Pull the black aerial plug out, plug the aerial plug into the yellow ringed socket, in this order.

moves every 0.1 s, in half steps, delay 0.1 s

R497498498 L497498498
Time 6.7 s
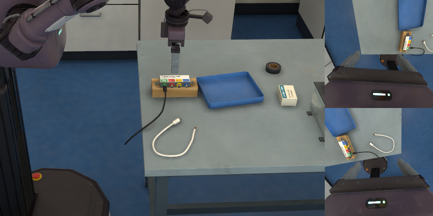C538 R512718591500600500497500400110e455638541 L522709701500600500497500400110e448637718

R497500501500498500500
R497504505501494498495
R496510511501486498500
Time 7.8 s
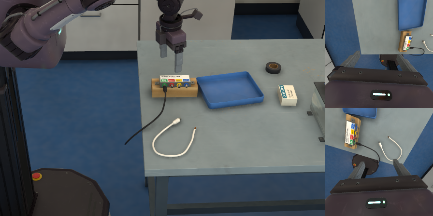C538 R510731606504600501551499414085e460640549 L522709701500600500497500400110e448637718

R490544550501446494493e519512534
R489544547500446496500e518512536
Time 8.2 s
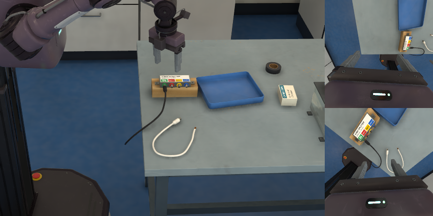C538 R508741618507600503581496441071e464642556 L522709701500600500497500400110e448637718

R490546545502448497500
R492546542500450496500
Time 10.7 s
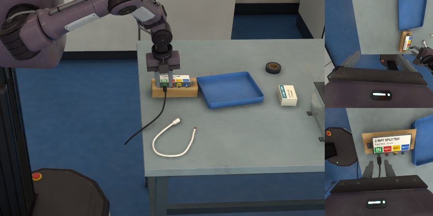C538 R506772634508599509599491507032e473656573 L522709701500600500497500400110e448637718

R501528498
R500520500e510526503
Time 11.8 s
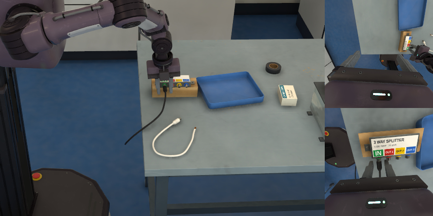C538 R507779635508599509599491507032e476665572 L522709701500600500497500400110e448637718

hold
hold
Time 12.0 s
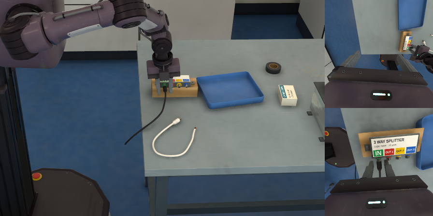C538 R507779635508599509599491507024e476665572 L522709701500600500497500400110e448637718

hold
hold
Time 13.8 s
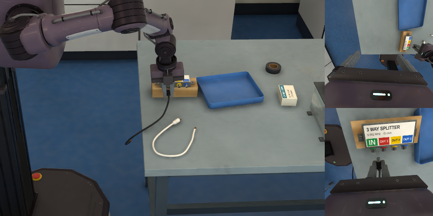C538 R511779629508599509599491507012e477667567 L522709702500600500497500400110e448637718

R536500505
R525498508 L495498497
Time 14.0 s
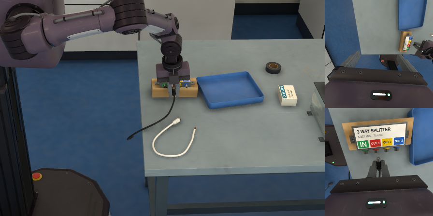C538 R516779630508599509599491507012e478669569 L522709701500600500497500400110e448637718

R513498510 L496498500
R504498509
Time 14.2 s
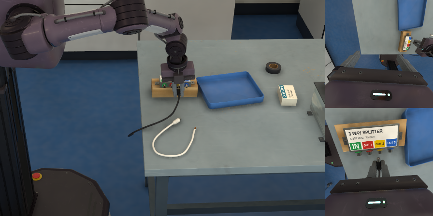C538 R520779631508599509599491507012e478670571 L522709701500600500497500400110e448637718

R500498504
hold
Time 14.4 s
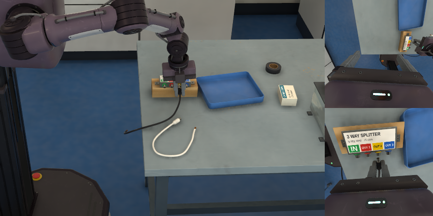C538 R520779632508599509599491507012e478670572 L522709702500600500497500400110e448637719

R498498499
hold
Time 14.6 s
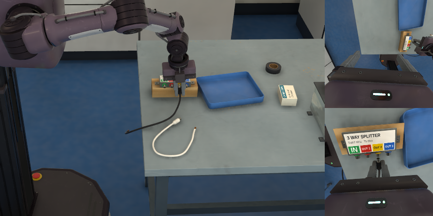C538 R520779633508599509599491507012e478670572 L522709702500600500497500400110e448637718

hold
hold
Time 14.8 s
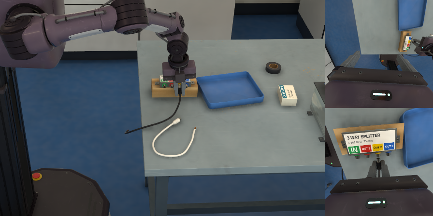C538 R520779633508599509599491507012e478670572 L522709701500600500497500400110e448637718

hold
hold
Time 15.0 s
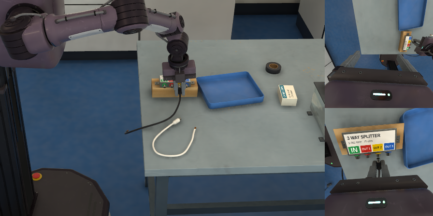C538 R520779633508599509599491507012e478670572 L522709701500600500497500400110e448637718

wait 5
R499498502
R500496504
R497498505
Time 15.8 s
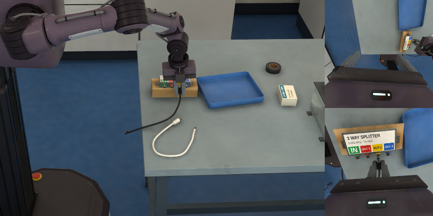C538 R520779633508599509599491507012e478670573 L522709701500600500497500400110e448637718

R497498505
R496498507503498499500
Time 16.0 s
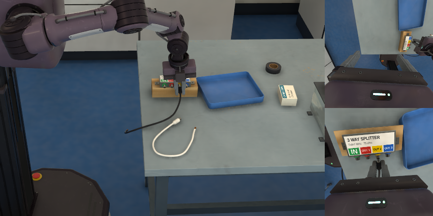C538 R520779634508599509599491507012e478670573 L522709701500600500497500400110e448637718

R496498511
hold
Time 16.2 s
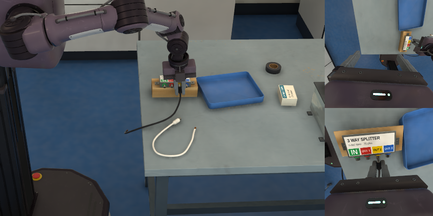C538 R520779634508599509599491507012e478670573 L522709701500600500497500400110e448637718

hold
L497500501
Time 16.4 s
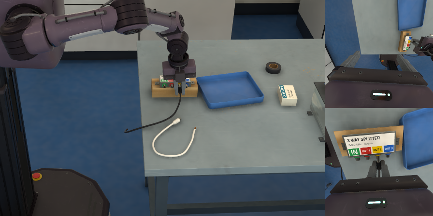C538 R520779634509599509599491507012e478671574 L522709701500600500497500400110e448637718

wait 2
R497498501502500501500
R498498492500500500500
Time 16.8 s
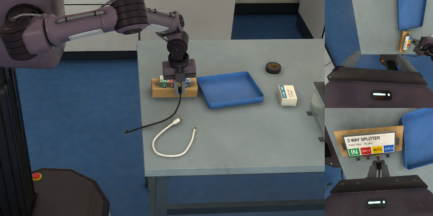C538 R520779634509599509599491507012e478671574 L522709701500600500497500400110e448637718

R499496490492502498500
R499496490483502497500 L497498498
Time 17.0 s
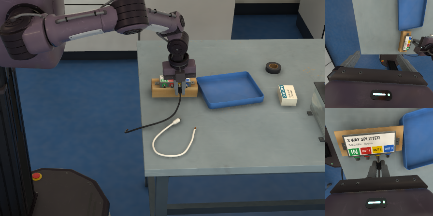C538 R520779634508599509599491507012e478670573 L522709701500600500498500400110e448637719

R497498494485502498500e499512534
R497498494491502499500
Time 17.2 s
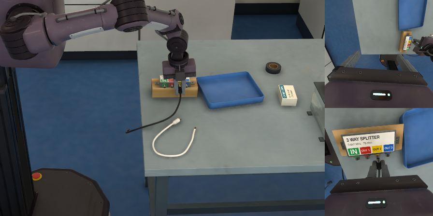C538 R521778633509600503599491507012e477670577 L522709702500600500497500400110e448637719

R499500495497500501500
R499498497
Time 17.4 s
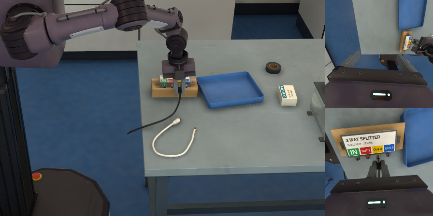C538 R520778633509600499599491506012e477671578 L522709702500600500497500400110e448637718

hold
hold
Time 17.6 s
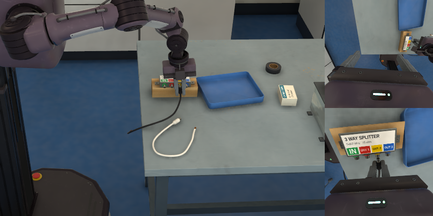C538 R521779632509600499599491507012e477671578 L522709701500600500497500400110e448637718

hold
L497498498
hold
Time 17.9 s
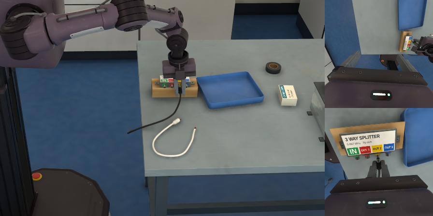C538 R521778632509600499599491507012e477671578 L522709701500600500497500400110e448637718

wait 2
R495500501
R495500504
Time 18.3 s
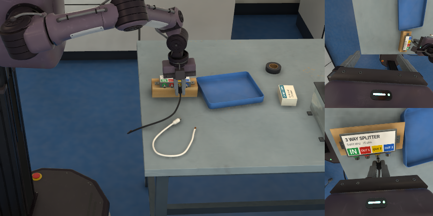C538 R521778633509600499599491507012e477671579 L522709701500600500497500400110e448637718

R495500504
R497498505
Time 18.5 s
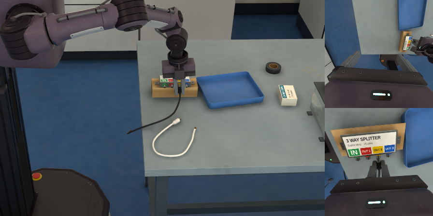C538 R520779633509600499599491507012e477671579 L522709701500600500497500400110e448637718

R495498509e501512505
R494498510502498501500e502516504
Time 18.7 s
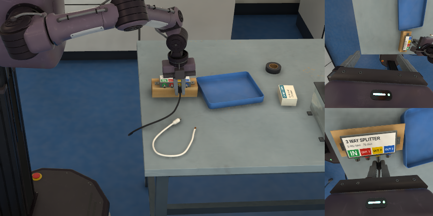C538 R520779634509600499599491506012e477672579 L522709701500600500497500400110e448637718

R494498510
hold
